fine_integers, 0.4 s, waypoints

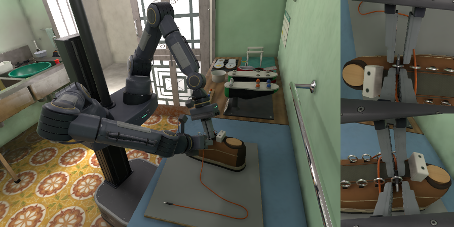R 574 -1 122, 22 83 -51, 90 2 43, 14. L 568 35 132, 42 -31 -86, -90 -3 -43, 5. Base. Camera 877 -568 672, -54 65 -53, 80 58 -11
57404,-67,12151,-14902,-19436,-12826,1421,56815,3465,13237,-20320,21236,-8091,521,0,0,0

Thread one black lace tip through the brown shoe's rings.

57420,-54,12169,-14895,-19443,-12829,21,56820,3474,13236,-20321,21238,-8090,2021,4,18,0
